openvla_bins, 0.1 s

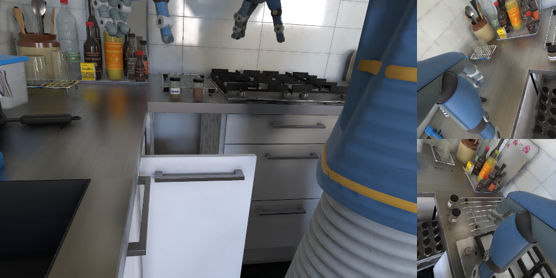R 183 -389 1055, -6 93 37, -81 -26 53, 154, tips 26 -17 196, 37 167 199, 7 168 200, -22 168 194. L -170 -266 699, -6 93 37, 81 26 -53, 130, tips 27 17 196, 32 -166 198, 8 -111 185, -22 -119 190. Camera 652, 6 -93 -37

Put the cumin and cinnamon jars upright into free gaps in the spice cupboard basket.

128 128 128 128 128 128 255 128 128 128 128 128 128 128 128 128 128 128 128 128 128 128 128 128 128 183 128 128 128 128 128 128 128 129 123 129 131 111
